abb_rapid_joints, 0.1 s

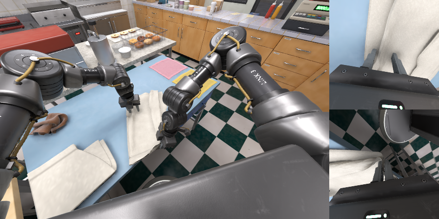R joints 99 13 -120 133 -46 -14 111, 322 -55 876, -8 27 -96, -100 -1 8, 5. L joints 97 2 -124 74 -56 13 -19, 598 66 859, 6 -4 -100, -7 -100 3, 46. Torso joints 733. Base. Head -14 52. Camera 123 -19 1422, 60 -15 -78, -25 -97 0
T_ROB_R: MoveAbsJ [98.6,12.5,-120.4,132.8,-45.9,-14.2,111.3], vmax, fine, tool0;
T_ROB_R: g_MoveTo 5.4;
T_ROB_L: MoveAbsJ [97.2,1.7,-124.2,73.5,-55.7,13.1,-19.2], vmax, fine, tool0;
T_ROB_L: g_MoveTo 45.7;
Set_torso [732.5];
Set_base [0.0,0.0,0.0];
Set_head [-14.3,51.7];

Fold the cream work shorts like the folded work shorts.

T_ROB_R: MoveAbsJ [98.6,12.5,-120.4,132.8,-45.9,-14.2,111.4], vmax, fine, tool0;
T_ROB_R: g_MoveTo 0.0;
T_ROB_L: MoveAbsJ [97.3,2.0,-124.1,74.0,-55.7,13.0,-19.2], vmax, fine, tool0;
T_ROB_L: g_MoveTo 39.7;
